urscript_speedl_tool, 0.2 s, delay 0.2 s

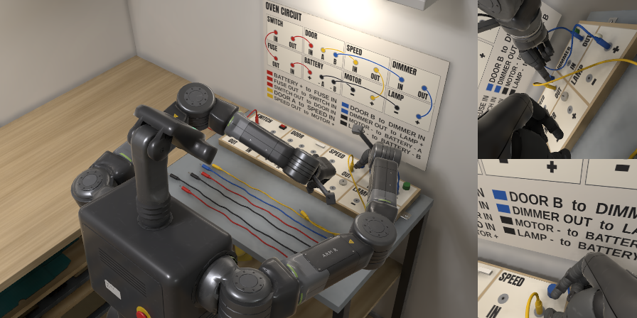R 305 1116 1260, -42 82 38, 67 0 74, 5, tips 15 32 124, 16 61 126, 7 44 74, -9 40 65, -21 39 60. L 159 1096 1142, -20 93 32, -79 4 -61, 5, tips 15 -33 125, 16 -62 125, 7 -44 74, -10 -40 66, -21 -39 59. Base. Camera 1186, -3 65 76, 100 5 0

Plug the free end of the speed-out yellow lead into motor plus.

speedl(in_tool([-0.002, 0.000, -0.001, 0.00, 0.00, 0.00]), a=5) # right
rq_move(241) # right
set_thumb([0.000, 0.000, 0.000]) # right
set_index([0.000, 0.000, 0.000]) # right
set_middle([0.000, 0.000, 0.000]) # right
set_ring([0.000, 0.000, 0.000]) # right
set_little([0.000, 0.000, 0.000]) # right
speedl(in_tool([0.042, 0.047, 0.029, 0.08, -0.66, 0.12]), a=5) # left
rq_move(241) # left
set_thumb([0.000, 0.000, 0.000]) # left
set_index([0.000, 0.000, 0.000]) # left
set_middle([0.000, 0.000, 0.000]) # left
set_ring([0.000, 0.000, 0.000]) # left
set_little([0.000, 0.000, 0.000]) # left
set_base([0.000, 0.000, 0.00])
